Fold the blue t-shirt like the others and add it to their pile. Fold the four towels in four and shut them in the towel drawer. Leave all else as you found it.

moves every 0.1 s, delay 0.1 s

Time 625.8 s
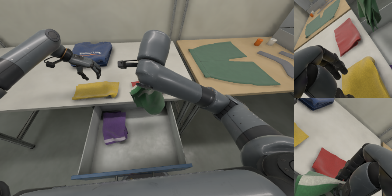C553 R498586339501600495491505599005t516530625i524552625m506552625r487547620e575587303 L424605368504600501403504474042t517482624i526424625m506424625r485424621e386558277 E495552

hold
hold
hold
hold
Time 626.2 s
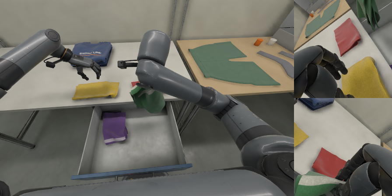C553 R498586339501600495491505599005t516530625i524552625m506552625r487547620e575587303 L424605368504600501403504474042t517482624i526424625m506424625r485424621e386558277 E495552

hold
hold
hold
hold
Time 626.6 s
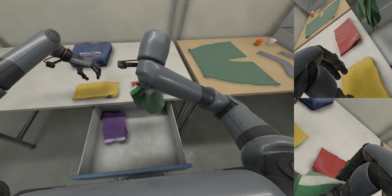C553 R498586339501600495491505599005t516530625i524552625m506552625r487547620e575587303 L424605368504600501403504474042t517482624i526424625m506424625r485424621e386558277 E495552

hold
hold
hold
hold
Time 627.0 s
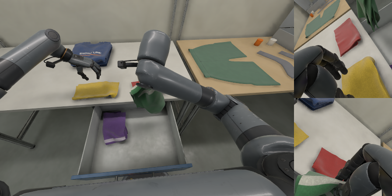C553 R498586339501600495491505599005t516530625i524552625m506552625r487547620e575587303 L424605368504600501403504474042t517482624i526424625m506424625r485424621e386558277 E495552

hold
hold
hold
hold
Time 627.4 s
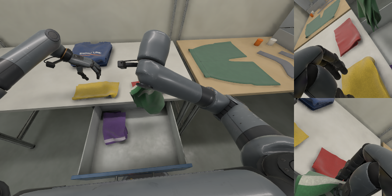C553 R498586339501600495491505599005t516530625i524552625m506552625r487547620e575587303 L424605368504600501403504474042t517482624i526424625m506424625r485424621e386558277 E495552

hold
hold
hold
hold
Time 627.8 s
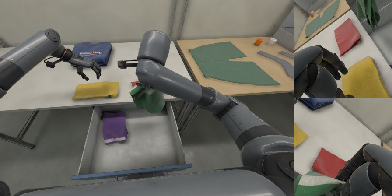C553 R498586339501600495491505599005t516530625i524552625m506552625r487547620e575587303 L424605368504600501403504474042t517482624i526424625m506424625r485424621e386558277 E495552

hold
hold
hold
hold
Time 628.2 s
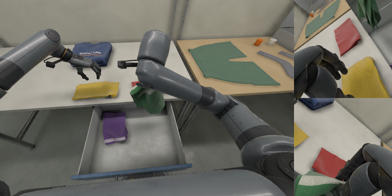C553 R498586339501600495491505599005t516530625i524552625m506552625r487547620e575587303 L424605368504600501403504474042t517482624i526424625m506424625r485424621e386558277 E495552

hold
hold
hold
hold
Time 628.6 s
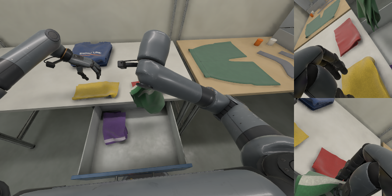C553 R498586339501600495491505599005t516530625i524552625m506552625r487547620e575587303 L424605368504600501403504474042t517482624i526424625m506424625r485424621e386558277 E495552

hold
hold
hold
hold
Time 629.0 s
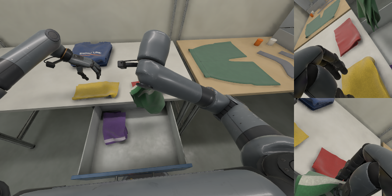C553 R498586339501600495491505599005t516530625i524552625m506552625r487547620e575587303 L424605368504600501403504474042t517482624i526424625m506424625r485424621e386558277 E495552

hold
hold
R501503499
R501507497501499500500e510497498
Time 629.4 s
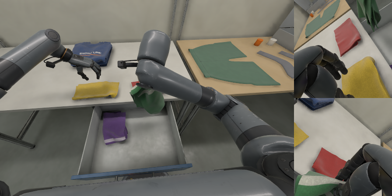C553 R498587339501600495491505599005t516530625i524552625m506552625r487547620e575587303 L424605368504600501403504474042t517482624i526424625m506424625r485424621e386558277 E495552

R502512496502499500500e516494497
R503515496503500500500e516498495
R504518495503500501500
R504519495503500501500
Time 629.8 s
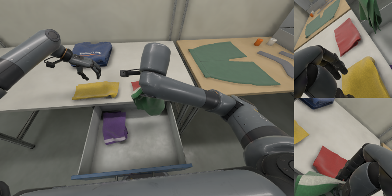C553 R499593337500600499490501600005t516530625i524552625m506552625r487547620e582587300 L424605368504600501403504474042t517482624i526424625m506424625r485424621e386558277 E495552

R504520495503500500500
R504521496503500500500
R504521497503500500500
R505520497503500500500
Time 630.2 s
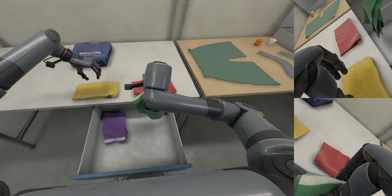C553 R501603335500600504490496599005t516531624i524552625m506553625r487547620e587590295 L424605368504600501403504474042t517482624i526424625m506424625r485424621e386558277 E495552

R505521498505500501500e511509484
R505521499507500501500e512510483
R506521499509500501500
R506521499510500501500m500485492
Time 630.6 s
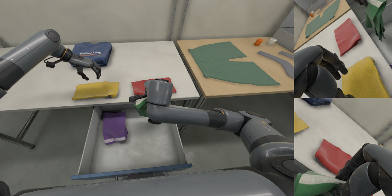C553 R503612335499599514490486599005t516531624i524553626m506553625r487547620e592593288 L424605368504600501403504474042t517482624i526424625m506424625r485424621e386558277 E495552

R506521498510500501500i498472486
R505521498510500501500t507547476
R505521498510500501500
R504521498510500501500e508503487
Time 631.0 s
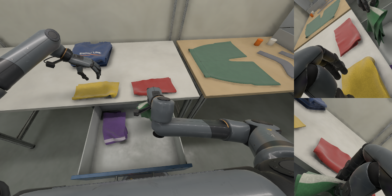C553 R506621335497596529491471595005t516532624i524553626m506554626r487548620e598595281 L424605368504600501403504474042t517482624i526424625m506424625r485424621e386558277 E495552

R503521498511501501500e506503488
R502521497511500501500e504505488
R501521496511500501500e503506488
R501520495510500501500e502506489
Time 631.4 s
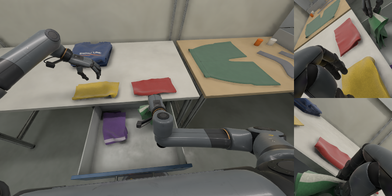C553 R507630334496590544492456589005t516532624i524553626m506554626r487548620e600597276 L424605368504600501403504474042t517482624i526424625m506424625r485424621e386558277 E495552

R501518492507500501500m500483491e501505490
R501517490e501505492
R501515487501500500500
R502514483
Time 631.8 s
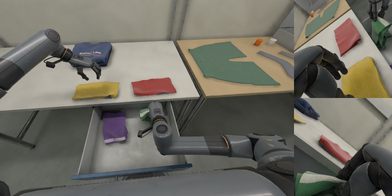C553 R507637330495587549492451587005t516533624i524553626m506554627r487548620e600600272 L424605368504600501403504474042t517482624i526424625m506424625r485424621e386558277 E495552

R502514482
R502514482500500500500
R502514483498500500500
R501514484496500500500
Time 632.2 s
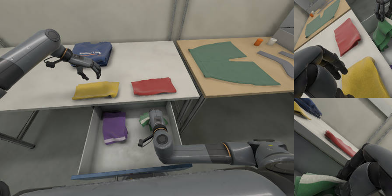C553 R508644322495588548492452587005t516533624i524553626m506554627r487548620e601602267 L424605368504600501403504474042t517482624i526424625m506424625r485424621e386558277 E495552

R501513484495500499500e501501496
R501512485495500499500
R502513485495500500500
R502513484495500500500
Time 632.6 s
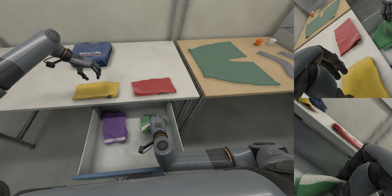C553 R509650315496591541491459591005t516532624i524553626m506554626r487548620e601602265 L424605368504600501403504474042t517482624i526424625m506424625r485424621e386558276 E495552

R502511484495500499500
R501510486496500499500
R500508490497500500500
R500505493497500500500
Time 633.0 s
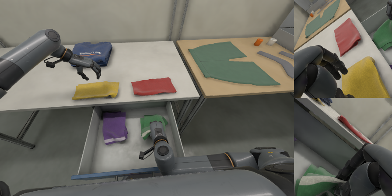C553 R509654309497593535491464593005t516532624i524553626m506554626r487548620e601604262 L424605368504600501403504474042t517482624i526424625m506424625r485424621e386558277 E495552

R501502496
hold
R500500500
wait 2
R500501499
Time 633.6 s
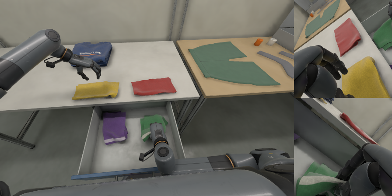C553 R509655308497594534491466594005t516532624i524553626m506554626r487548620e602604261 L424605368504600501403504474042t517482624i526424625m506424625r485424621e386558277 E495552

R500502497499500500500
R500504495497500500500
R500506493496500500500
R500508492496500500500e499501500
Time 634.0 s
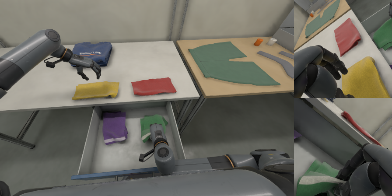C553 R509657306497595531491469595005t516532624i524553626m506554626r487548620e602604261 L424605368504600501403504474042t517482624i526424625m506424625r485424621e386558277 E495552

R500509491496501499500e499501500
R500509491496501499500
R500510491495500500500
R500510491495500500500
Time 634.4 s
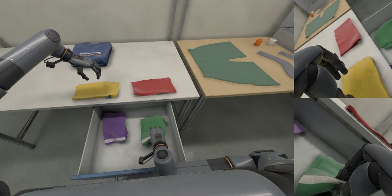C553 R509661302498597524491475597005t516531625i524553626m506553626r487547620e601605260 L424605368504600501403504474042t517482624i526424625m506424625r485424621e386558277 E495552

R500510492495500499500
R500510492495500499500
R500510492495500500500
R500509492496500500500
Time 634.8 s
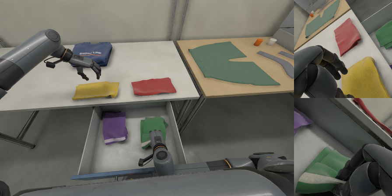C553 R509666298498598517491482598005t516531625i524552626m506553626r487547620e600606258 L424605368504600501403504474042t517482624i526424625m506424625r485424621e386558277 E495552

R500509493496500500500
R500508494496500500500
R500505496t507548475
R500502498499500500500
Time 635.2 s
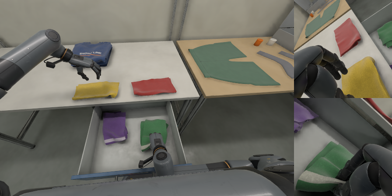C553 R509669295499599513491487599005t516531625i524552626m506553626r487547620e600606257 L424605368504600501403504474042t517482624i526424625m506424625r485424621e386558277 E495552

R500501500499500500500
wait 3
Rt507547476
Rt506541481i498478489m500489493r500501500
Rt502516494i500499498m500506498r499513502
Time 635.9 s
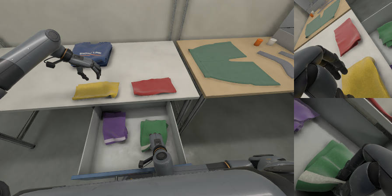C553 R509669295499599512491488599005t516531625i524552625m506553626r487547620e600606257 L424605368504600501403504474042t517482624i526424625m506424625r485424621e386558277 E495552

Rt501490499i502521501m500519500r497530502
Rt501481499i502524499m500522499r498526501
Rt501477499i502522498m500519499
Rt500485499i501514498m500513499r499510499
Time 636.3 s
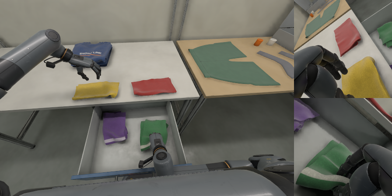C553 R509669295499599512491488599036t517520624i526573626m506573625r485574622e600606257 L424605368504600501403504474042t517482624i526424625m506424625r485424621e386558277 E495552

Rt500495500i501506499m500506500
Rt500501500i500501500
Rr500501500
hold
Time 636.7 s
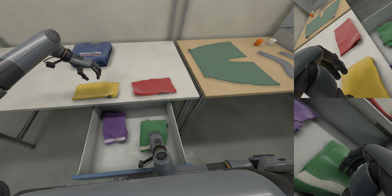C553 R509669295499599512491488599052t517512623i527581624m506581624r484581621e600606257 L424605368504600501403504474042t517482624i526424625m506424625r485424621e386558277 E495552

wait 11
R500497499
R501493498
R501489498e502498503
R501487498
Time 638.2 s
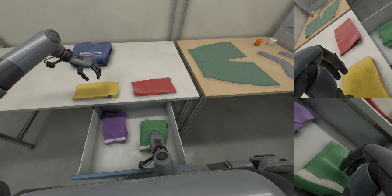C553 R510666295499599512491488599052t517512623i527581624m506581624r484581621e601606258 L424605368504600501403504474042t517482624i526424625m506424625r485424621e386558277 E495552

R501484498
R502483498500499499500
R503483499501497499500
R505484500501495500500
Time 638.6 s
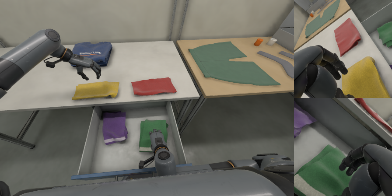C553 R510659294499599512489488599052t517512623i527581624m506581624r484581621e603604258 L424605368504600501403504474042t517482624i526424625m506424625r485424621e386558277 E495552

R506484501501494500500
R508485502501493500500
R510485502500493500500e517479506
R511485502500494500500e517477506
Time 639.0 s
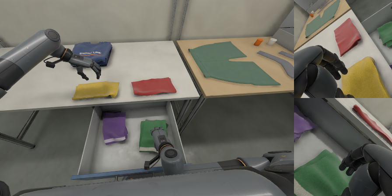C553 R514652295498599513479487597052t517512623i527581624m506581624r484581621e609596259 L424605368504600501403504474042t517482624i526424625m506424625r485424621e386558277 E495552

R511487503501494500500
R511489503501494500500
R509491503500496500500
R506494503500497500500
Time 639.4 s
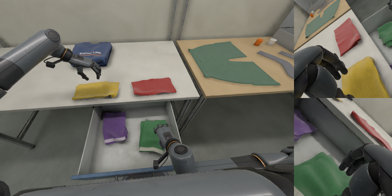C553 R518647296497599513472486595052t517512623i527581624m506581624r484581621e616587260 L423605368504600501403504474042t517482624i526424625m506424625r485424621e386558277 E495552

R503497502
hold
hold
hold
R498500501500498500500t500505500i500495500m500495500r500495500
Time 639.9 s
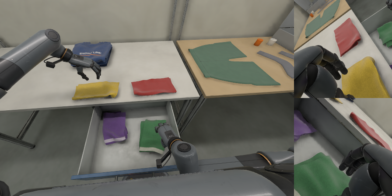C553 R519647297496599514470486594052t517512623i527581624m506581624r484581621e617585260 L424605368504600501403504474042t517482624i526424625m506424625r485424621e386558277 E495552

R496500502499495499500
R493500503498491499500t500500501i500499500m500499500
R491500505498489499500t500509500i500496500m500498500
R490501506498487499500t500501500i500499500
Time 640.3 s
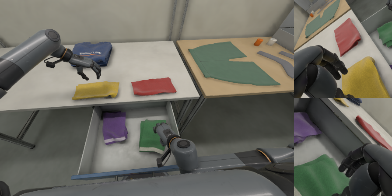C553 R516647298496599511459488590045t517516624i526577624m506578624r485577621e616584263 L424605368504600501403504474042t517482624i526424625m506424625r485424621e386558277 E495552

R489502506498486498500t500508499i500495500m500497500
R488502506498485498500t500498500i500501500m500499500
R488503506498485499500i500501500
R489503506498485499500
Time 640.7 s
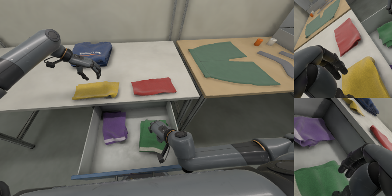C553 R511648301497600507440492579039t517519623i526575624m506575624r485577621e615581270 L424605368504600501403504474042t517482624i526424625m506424625r485424621e386558277 E495552

R489503506497485499500e495490520
R489503506497485499500e494489521
R489504507498486498500
R489504506498485498500
